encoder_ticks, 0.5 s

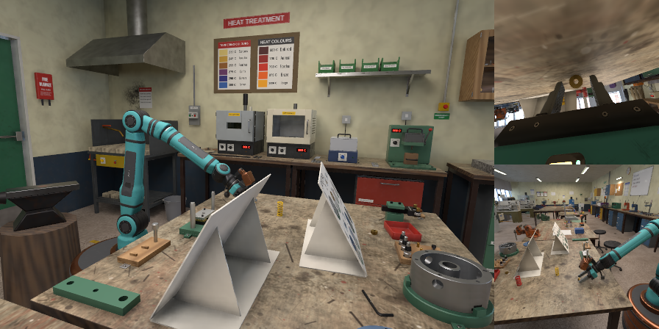R joints -10 1 122 -64 8 68, 775 100 21, 81 2 -59, -3 100 0, 49. Base. Camera 1287 -1185 445, -39 91 -17, 92 39 2
1933,2058,3435,1324,2136,2824,49,0,0,2048

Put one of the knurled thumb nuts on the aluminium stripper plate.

1933,2063,3435,1286,2134,2863,49,0,0,2048
